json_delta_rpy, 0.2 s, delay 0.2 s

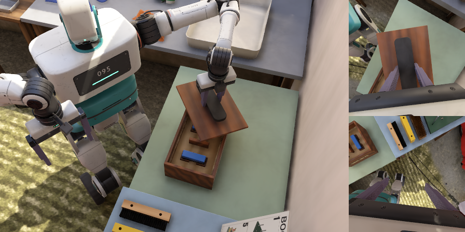R 300 -221 338, 0 0 -100, 0 -100 0, 128. L 347 314 197, -11 4 -99, 31 95 0, 52. Base. Camera 890 -256 1190, -47 34 -81, 60 80 -2

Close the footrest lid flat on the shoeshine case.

{"left": {"position": {"x": 13.2, "y": -22.5, "z": -1.7}, "rotation": {"roll": 0.0, "pitch": -0.2, "yaw": -8.0}, "grip": 0.33}}
